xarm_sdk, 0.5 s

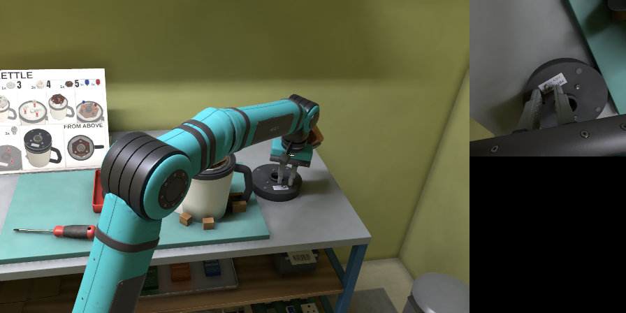R 338 -759 60, 8 -2 -100, 69 73 4, 20. Base. Camera -412 10 811, 67 -51 -54, -57 -82 7
arm.set_servo_cartesian([338.4, -759.0, 59.7, 177.8, 4.2, 136.4])
arm.set_gripper_position(154)
base.move(0.0, 0.0, 0.0)

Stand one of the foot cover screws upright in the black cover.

arm.set_servo_cartesian([338.4, -759.4, 62.2, 177.2, 22.2, 174.3])
base.move(0.0, -0.1, 0.0)
